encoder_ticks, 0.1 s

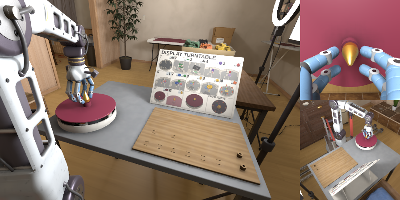R joints -41 -5 111 2 73 -157, 577 251 852, -1 3 -100, -96 -29 0, 34, tips 19 -25 147, 18 25 146, -18 24 146, -18 -25 146. Torso joints 62. Base. Camera 246 -306 1168, 75 47 -48, 55 -83 5
1586,1988,3313,2067,2880,266,34,19,-25,147,18,25,146,-18,24,146,-18,-25,146,62,0,0,2048

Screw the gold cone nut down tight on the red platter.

1585,1985,3316,2069,2884,141,35,19,-25,147,18,25,146,-18,24,147,-18,-25,146,62,0,0,2048
